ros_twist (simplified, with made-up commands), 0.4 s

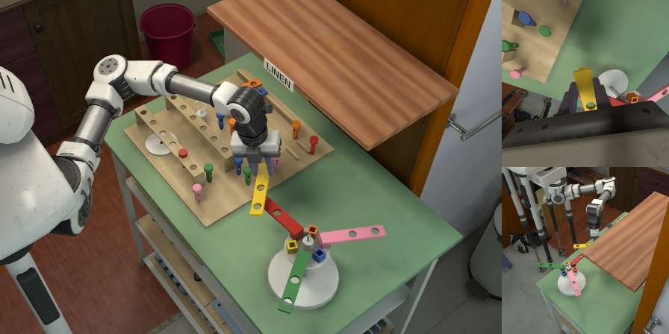R 702 -131 216, 13 -14 -98, 68 -70 19, 28. Camera 84 -879 1411, 39 50 -77, 80 -61 1

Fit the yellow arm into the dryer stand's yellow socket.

twist: {linear: {x: -0.094, y: -0.221, z: 0.032}, angular: {x: 0.28, y: 0.04, z: -1.55}}
gripper: {position: 0.000}
